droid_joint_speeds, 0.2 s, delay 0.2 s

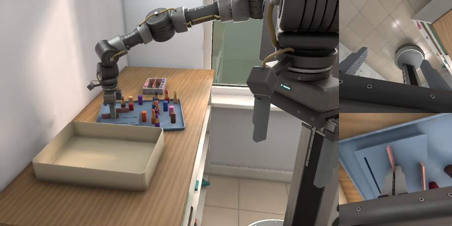R joints 76 39 -109 36 -64 15 -65, 585 -539 894, 0 0 -100, -39 -92 0, 2. L joints 132 35 -134 83 -78 35 128, 563 394 1259, 0 0 -100, 0 -100 0, 110. Torso joints 865. Base. Camera 868 658 1519, -37 -81 -46, -90 43 -3

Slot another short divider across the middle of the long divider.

[0.15, 0.15, 0.08, 0.30, -0.14, -0.14, 0.07, 1.00, 0.01, 0.01, 0.00, 0.02, 0.00, -0.01, 0.01, 0.00, 0.000, 0.000, 0.000, 0.00]
